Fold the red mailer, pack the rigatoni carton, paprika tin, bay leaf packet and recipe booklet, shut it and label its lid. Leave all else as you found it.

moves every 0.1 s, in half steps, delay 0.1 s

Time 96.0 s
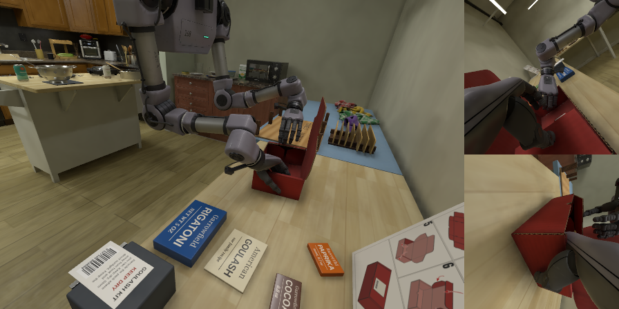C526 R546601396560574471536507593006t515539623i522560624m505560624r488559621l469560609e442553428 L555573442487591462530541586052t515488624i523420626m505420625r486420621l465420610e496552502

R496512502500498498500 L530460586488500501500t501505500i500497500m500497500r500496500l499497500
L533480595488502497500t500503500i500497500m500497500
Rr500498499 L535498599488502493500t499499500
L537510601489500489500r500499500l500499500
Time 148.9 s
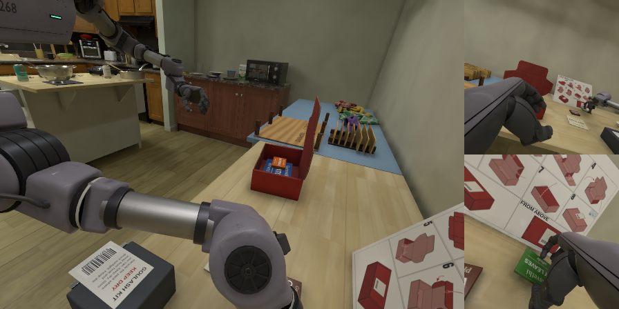C526 R530599278500600500578500438031t515515613i524577612m505545563r488543556l472540551e432541311 L468551449509550414404526505033t515477624i523429625m505429625r487429622l467428609e372499518

R500470500
R500440500
R502424498
R500428500
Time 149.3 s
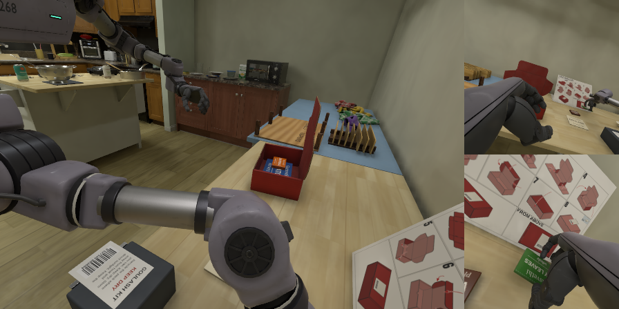C526 R530589278500600500578500438031t515515613i524577612m505545563r488543556l472540551e431541310 L468551449509550414404526505033t515477624i523429625m505429625r487429622l467428609e372499518

R498430506
R491436515
R477456538
R466476558
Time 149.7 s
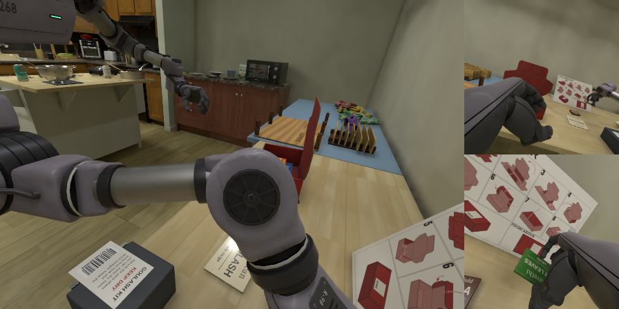C526 R529577280500600500578500438031t515515613i524577612m505545563r488543556l472540551e430541309 L468551449509550414404526505033t515477624i523429625m505429625r487429622l467428609e372499518

R471494546
R489500519
hold
hold
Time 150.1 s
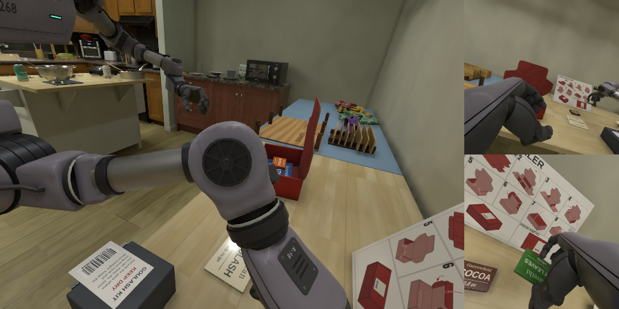C526 R525575287500600500578500438031t515515613i524577612m505545563r488543556l472540551e426544314 L468551449509550414404526505033t515477624i523429625m505429625r487429622l467428609e372499518

hold
hold
R500500500
R500500502
hold
